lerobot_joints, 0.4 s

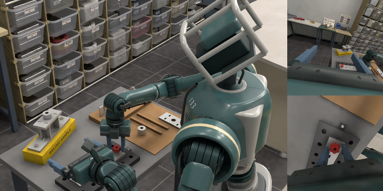R joints 53 26 -64 100 -121 102 139, 434 -91 52, 0 0 -100, -97 -25 0, 39. L joints 7 34 43 139 -100 81 -5, 395 318 363, 87 -46 -18, -46 -89 3, 110. Torso joints 420. Base. Camera -78 1122 1124, 27 -80 -54, -95 -31 0
{"right_j1.pos": 53.5, "right_j2.pos": 25.7, "right_j3.pos": -64.0, "right_j4.pos": 100.0, "right_j5.pos": -121.3, "right_j6.pos": 102.2, "right_j7.pos": 139.0, "right_grip.pos": 36, "left_j1.pos": 7.3, "left_j2.pos": 33.7, "left_j3.pos": 43.5, "left_j4.pos": 139.5, "left_j5.pos": -99.9, "left_j6.pos": 80.7, "left_j7.pos": -5.4, "left_grip.pos": 100, "t1.pos": 419.8, "forward.pos": 0.0, "left.pos": 0.0, "turn_left.pos": 0.0}

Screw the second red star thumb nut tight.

{"right_j1.pos": 58.9, "right_j2.pos": 27.8, "right_j3.pos": -71.0, "right_j4.pos": 100.0, "right_j5.pos": -116.6, "right_j6.pos": 97.5, "right_j7.pos": 92.6, "right_grip.pos": 36, "left_j1.pos": 7.3, "left_j2.pos": 33.7, "left_j3.pos": 43.5, "left_j4.pos": 139.5, "left_j5.pos": -99.8, "left_j6.pos": 80.8, "left_j7.pos": -5.4, "left_grip.pos": 100, "t1.pos": 419.8, "forward.pos": -0.1, "left.pos": -0.2, "turn_left.pos": 0.0}
